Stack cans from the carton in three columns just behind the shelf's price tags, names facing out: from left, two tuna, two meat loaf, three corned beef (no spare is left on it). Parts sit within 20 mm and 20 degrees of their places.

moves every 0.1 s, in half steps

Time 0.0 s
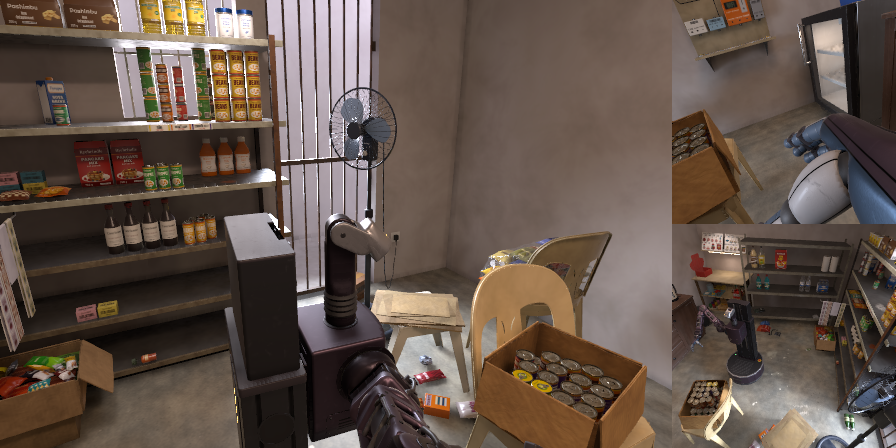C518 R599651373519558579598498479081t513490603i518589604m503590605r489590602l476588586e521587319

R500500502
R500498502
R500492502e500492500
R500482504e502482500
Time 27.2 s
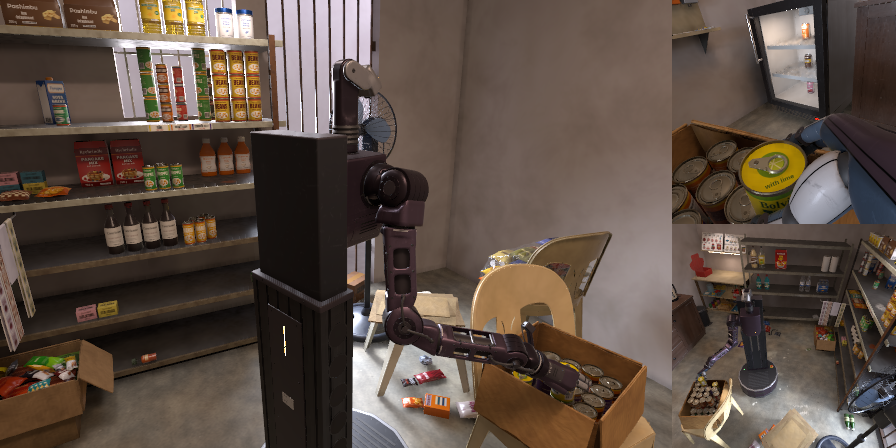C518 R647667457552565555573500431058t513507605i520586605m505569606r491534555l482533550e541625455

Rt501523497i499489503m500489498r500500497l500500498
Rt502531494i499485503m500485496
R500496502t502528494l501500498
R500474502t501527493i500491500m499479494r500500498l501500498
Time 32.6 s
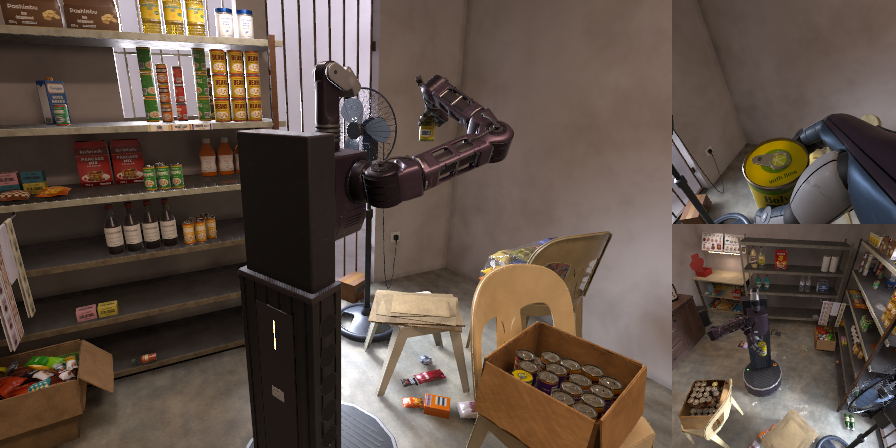C518 R579519603464565566588500547046t512513605i519572608m505571606r492536547l482535543e601526511

B494558562
B493564569
B493567573
B492572578
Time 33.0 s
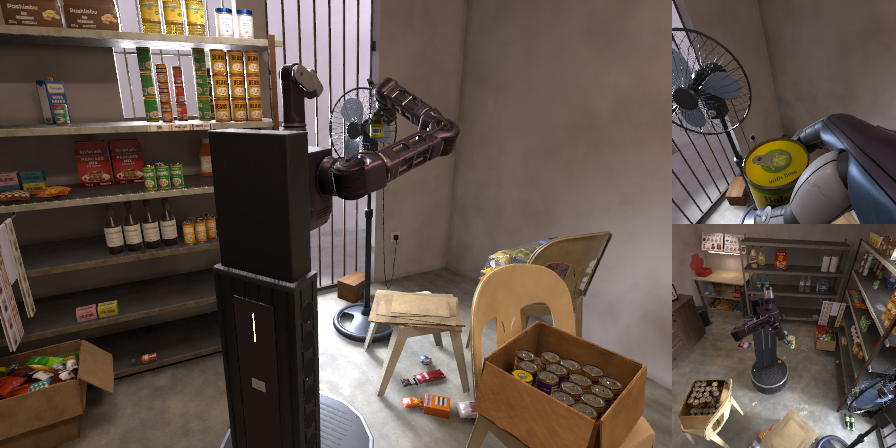C518 R536519631452566559578500563046t512513605i519572608m505571606r492536547l482535543e575526545

B491574581
B491574581
B491574580
B492574579
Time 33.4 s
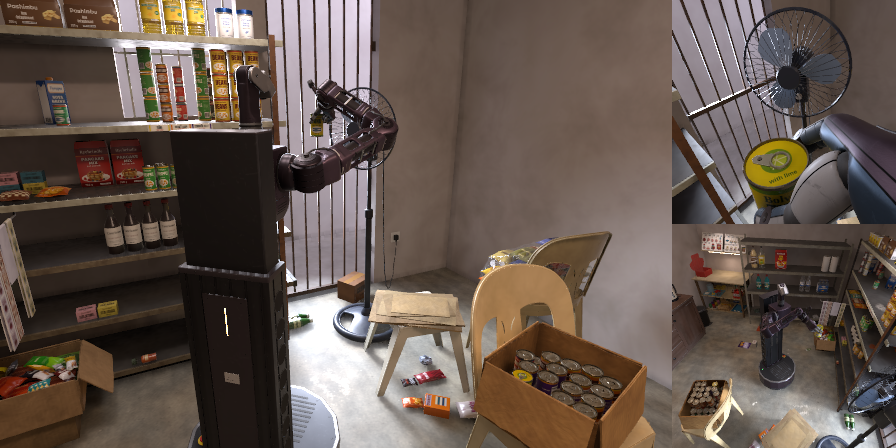C518 R478519654440566546561500579046t512513605i519572608m505571606r492536547l482535543e536526579

R498498496 B492571577
B492569575
B493564570
Rt503527493i500497500 B494561565
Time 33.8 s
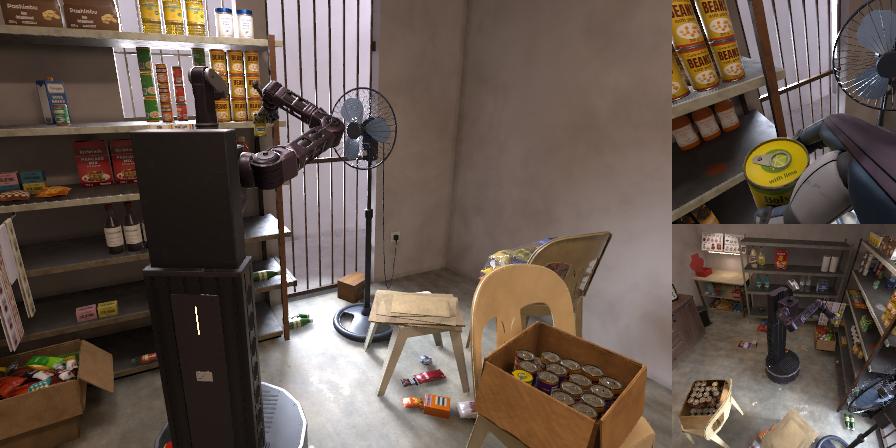C518 R421519663432566532543500590046t512513605i519572608m505571606r492536547l482535543e494526601

B495554558
B496546550
B496539543
B497531534
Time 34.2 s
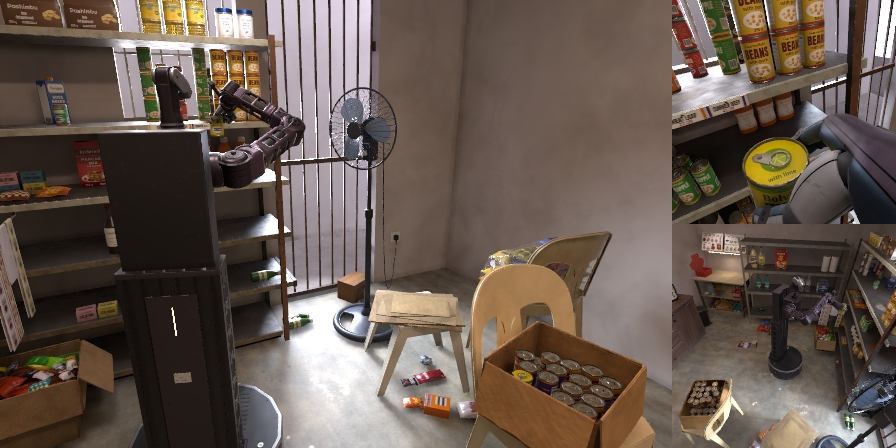C518 R384519662428566523530500595046t514513605i519572607m505570606r492536547l482535543e462526612

B498523525
B500514515
Rt500527493
hold
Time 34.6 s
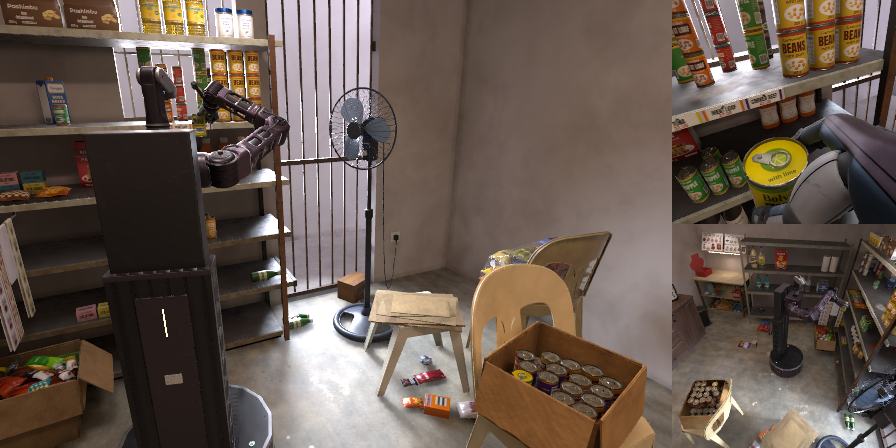C518 R367519660427566518524500597046t514513605i519572607m505570606r492536547l482535543e451526614

hold
hold
R494498495500498500500
hold
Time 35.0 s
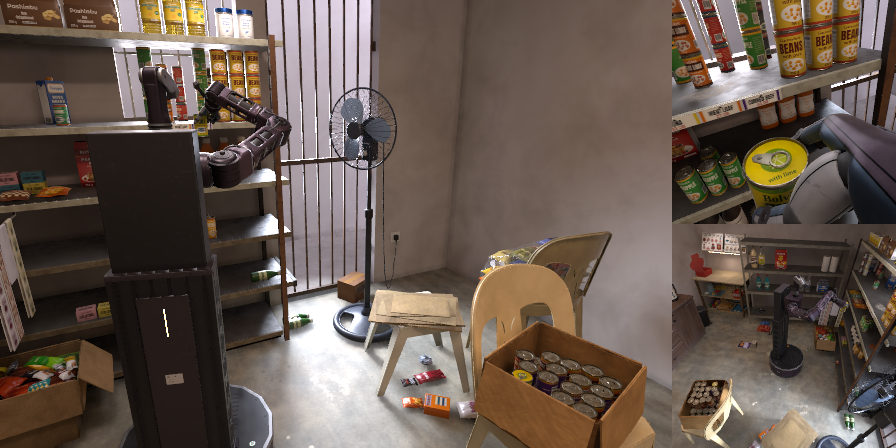C518 R368519660427565518524500597046t513513605i519572607m505571606r492536547l482535543e451526614

hold
hold
B501501500
B509504501
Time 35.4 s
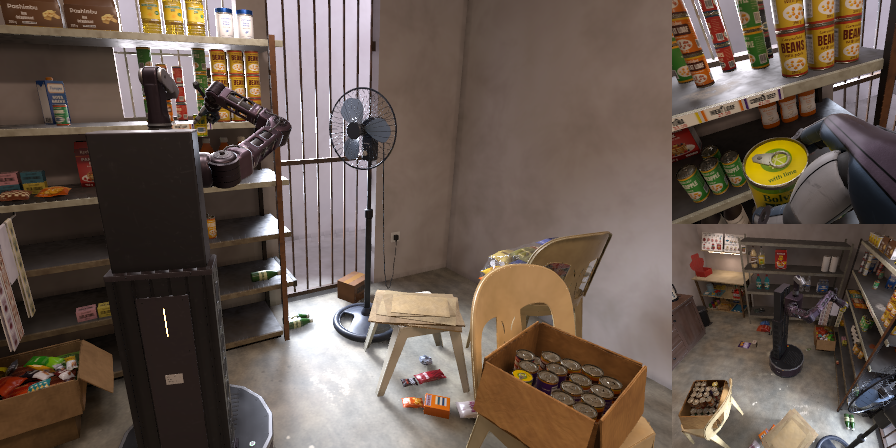C518 R368519660426565518523500597046t513513605i519572607m505571606r492536547l482535543e451526614

B522511503
B537518505
B547523507
B552525508
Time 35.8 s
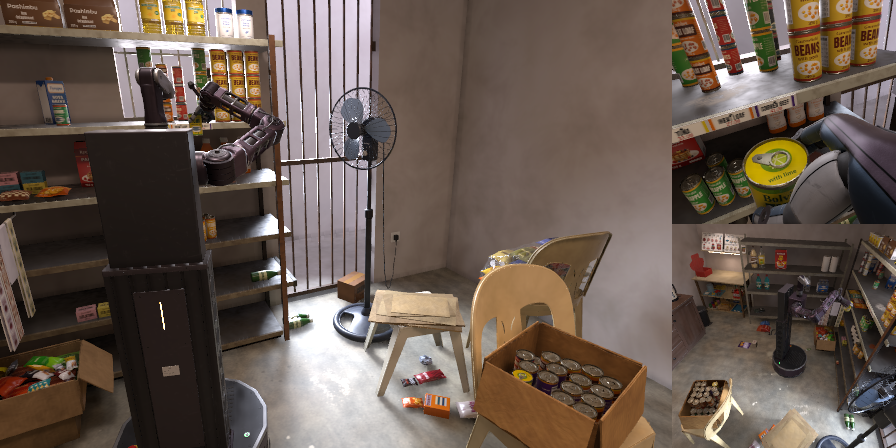C518 R358519671426565517522500597046t513513605i519572607m505571606r492536547l482535543e441526627

Rt499527493i501498500 B551526508
B545523506
B534517505
B520509503
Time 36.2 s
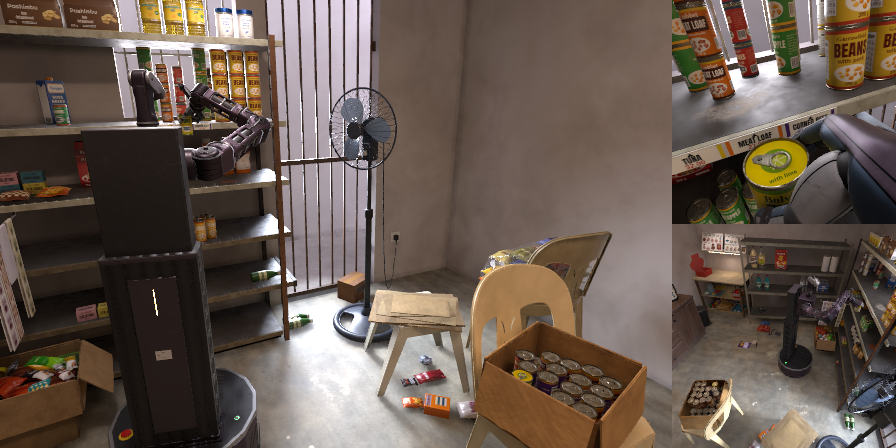C518 R344520687426566515521501598046t512513605i520572607m505571606r492536547l482535543e428526645

hold
hold
hold
hold
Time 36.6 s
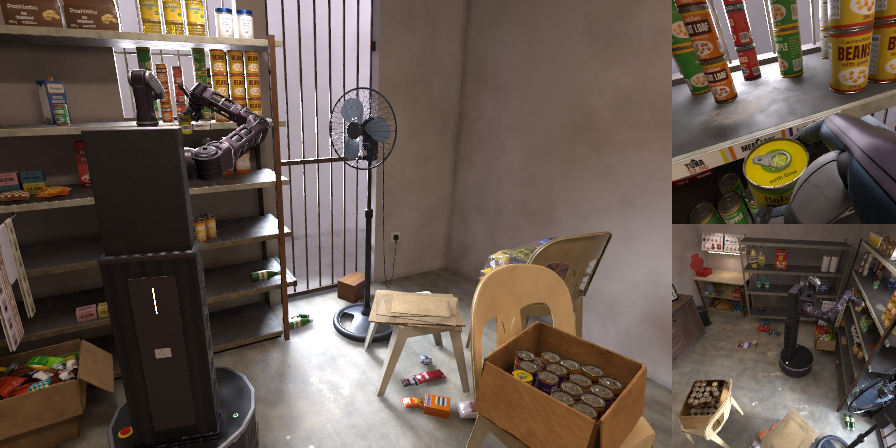C518 R343519688426565515520500598046t512513604i520572607m505571606r492536547l482535543e427526646

hold
Rt502526493i499498500
hold
hold
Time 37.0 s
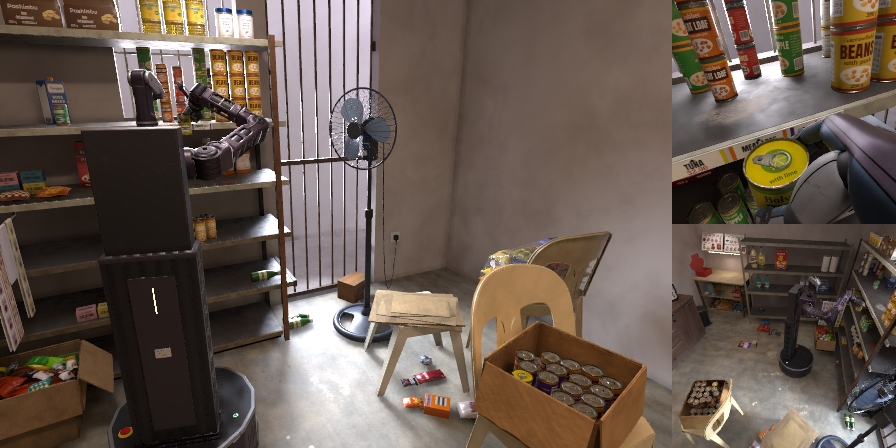C518 R342519689426565515520500598046t512513604i519571607m505571606r492536547l482535543e426526646

hold
hold
R473474510e480466496
R450448524e455434490
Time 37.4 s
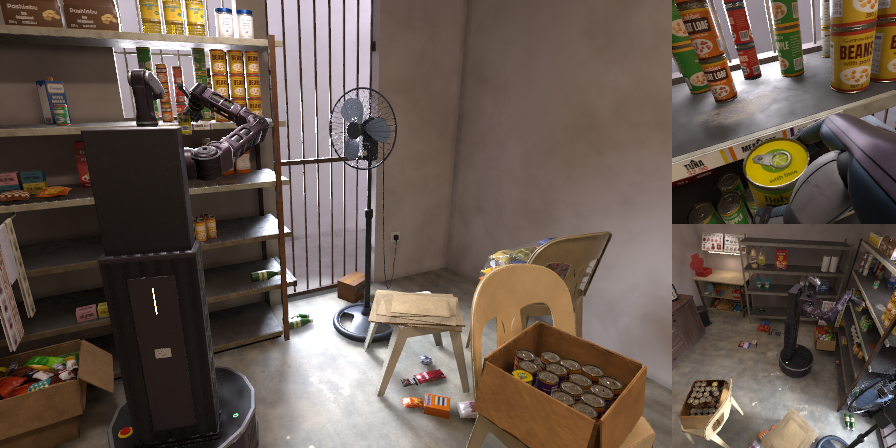C518 R341519690426565515520501598046t512513604i519572607m505571606r492536547l482535543e425525646

R431426534e431414486
R423426537e415428489
R423446539502500500500e409454496
R421470539
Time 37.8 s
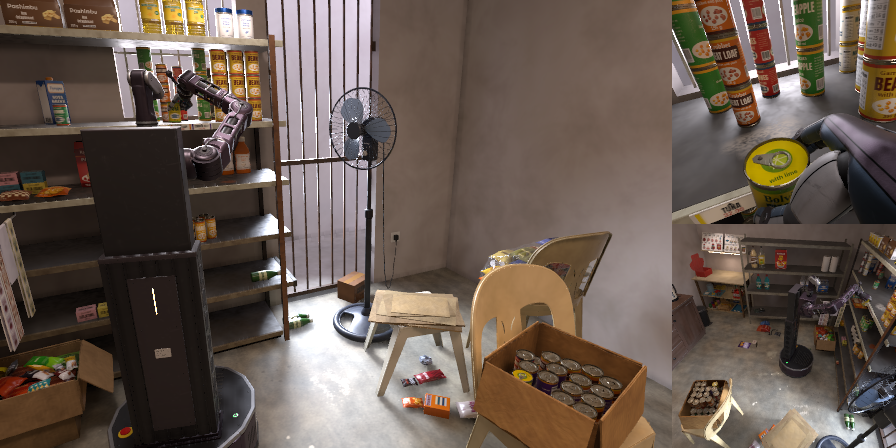C518 R328506697426566515520501598046t512513604i519572607m505571606r492536547l482535543e410512645

R421490539
R419498537
R419502537
R421502535
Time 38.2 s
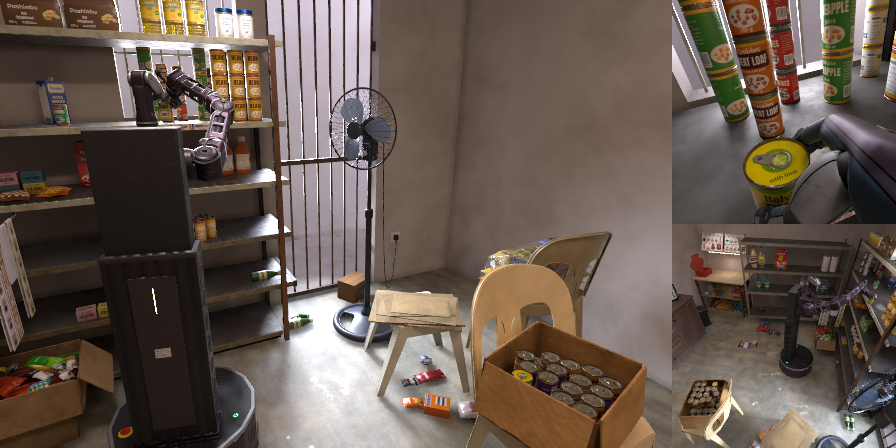C518 R313505705426566515520500598046t512513604i519572607m505571606r492536547l482535543e392511646

R436506526
R457512516
R481516508
R494516501t501520496m500482495
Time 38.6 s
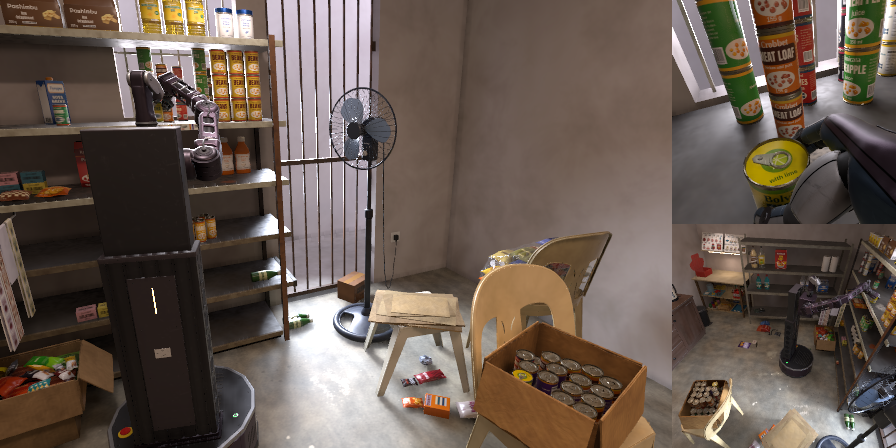C518 R304508710426566515520500598046t512513604i519572607m505571606r492536547l482535543e381512645

R500512498t500507499i500499500m500494499
Rt500499500i500501500m500501500
Rt500497500i500503501m500503500
Rt500496500i500506500m500505500
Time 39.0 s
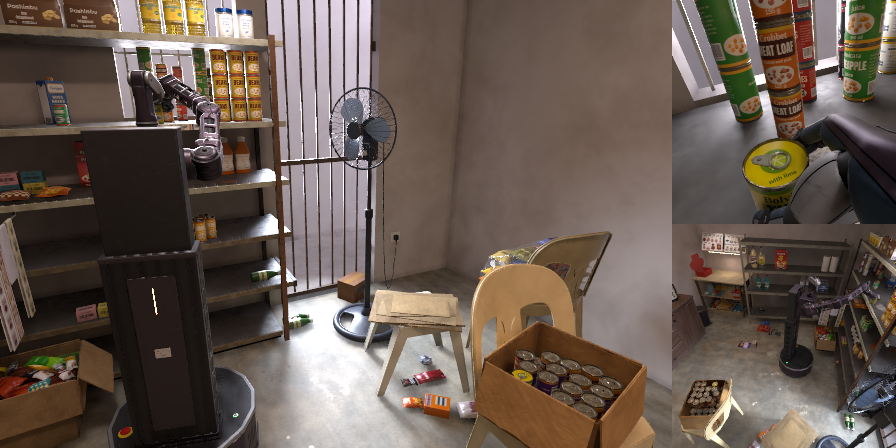C518 R304509710426565515520500598049t512510604i519572607m505572606r492536547l482535543e382513645

Rt500488500i500510499m500507500r500500503l500499503
Ri501511497m500504500r500499503
Rt500494500i501513497r500498506l500498505
Ri501507498r500499503l500500503
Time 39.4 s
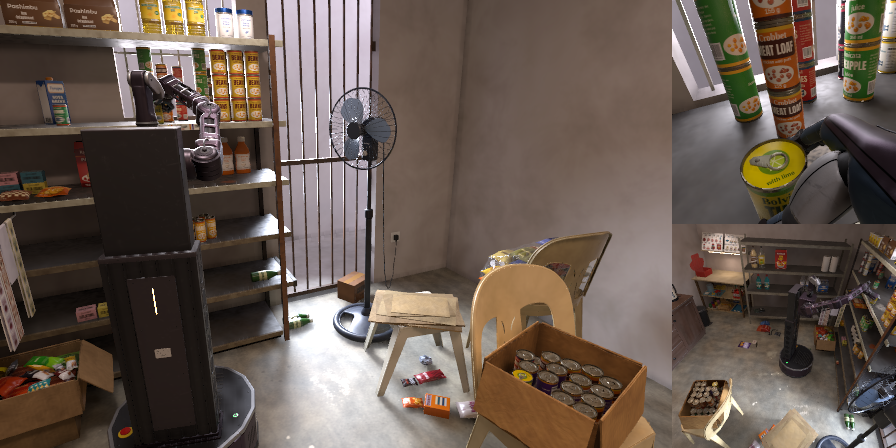C518 R304509710426565515520500598068t512500605i519582606m505578606r492535550l482534545e381513645

Rt500501500i500500499r500500503l500500503
Ri500494500r500500502
Ri500492500
Ri500494500r500499502l501499502
hold
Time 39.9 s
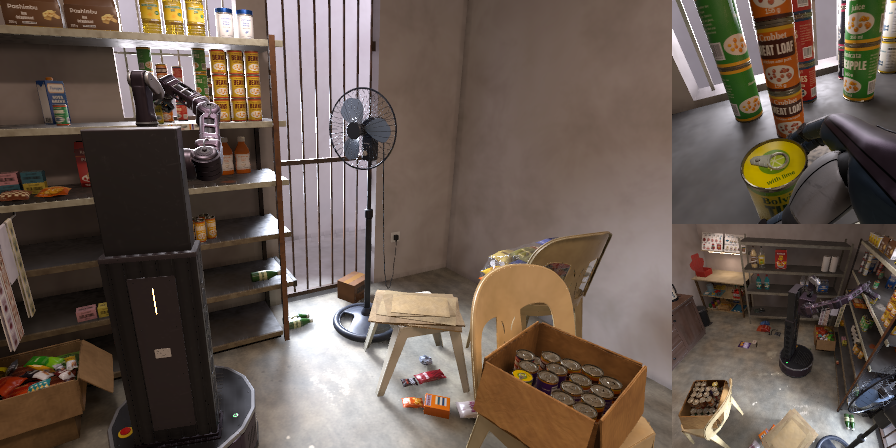C518 R304509710426566515520500598065t512500605i520578605m505578606r492534555l482533550e381513645

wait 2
R502498496i500501500m500501499
R523496492
R549494488
R569490484e581494509
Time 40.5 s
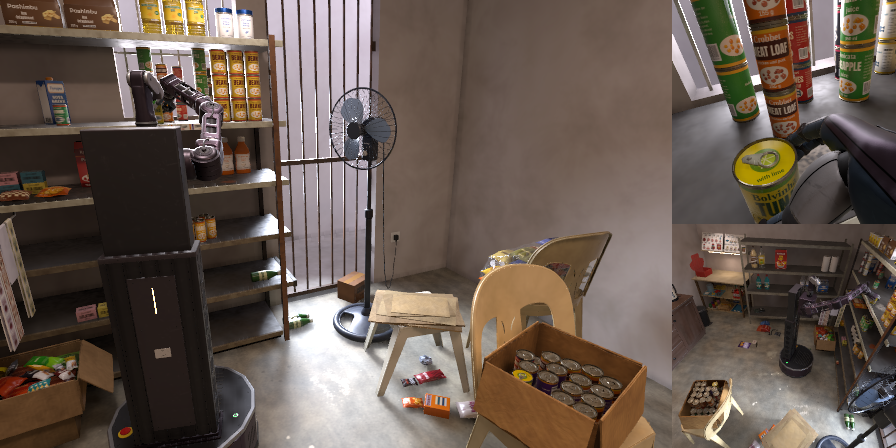C518 R306509709426566515520500598066t512500605i520579605m505579605r492533555l482533550e386513646

R574490479t500497500i500503500m500503500e585492505
R576490469
R581490457
R587488442
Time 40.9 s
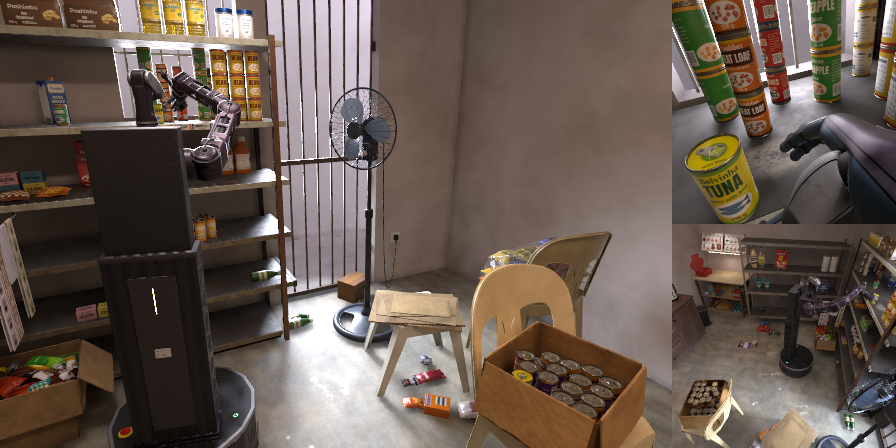C518 R323507704426565516520500598071t512497604i520581605m505581605r492533555l482533550e403512646

R592486432e608490475
R588486432e601484465
R575488439e587480460
R545494462e552488473
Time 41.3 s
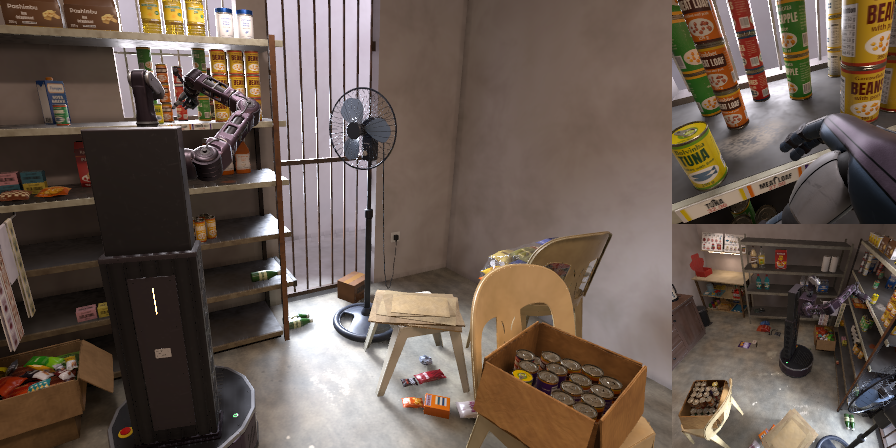C518 R339505692426565516520499598072t512497604i520581605m505582605r492533555l482533550e422510641

R517498482
hold
hold
hold
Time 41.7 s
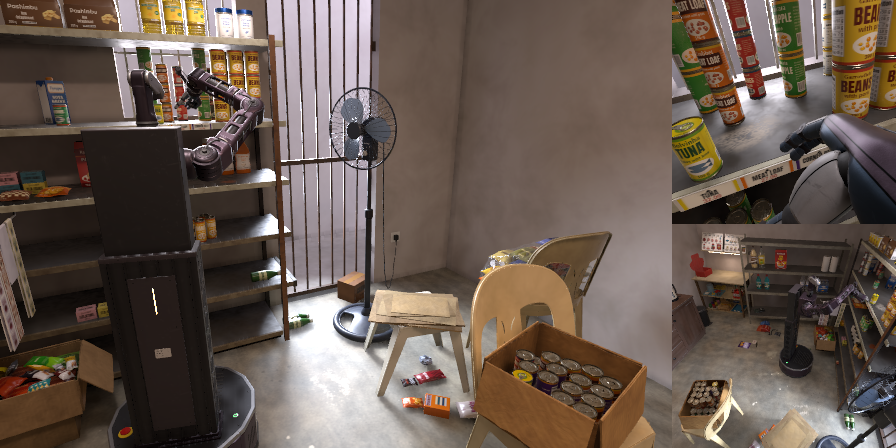C518 R341505690426565515520500598072t512497604i520581605m505582605r492533555l482533550e425510639

Rm500499500
Rt500498500i498503500m500490499
Rt501495500i496505500m499467486
Rt501493499i494506499m500460470
